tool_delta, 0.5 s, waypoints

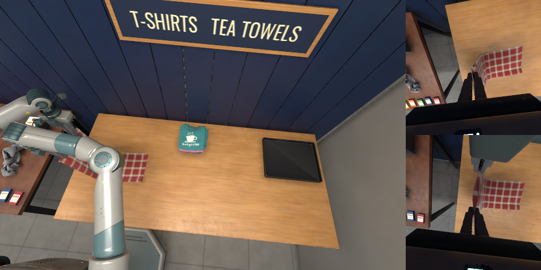R -657 883 342, -1 100 7, 99 2 -10, 7. L -646 882 465, -2 100 -7, 100 2 -10, 7. Base. Camera 1970, 3 88 47, 100 -4 0

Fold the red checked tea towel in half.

R499570532506500499499 L503569533506500498500 B500500500
